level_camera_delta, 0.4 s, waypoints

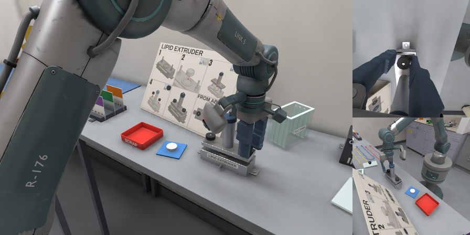R 172 399 532, 1 100 0, -80 1 -60, 36. Camera 473, -2 47 88, 100 4 0

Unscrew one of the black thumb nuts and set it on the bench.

R492500511501594501500
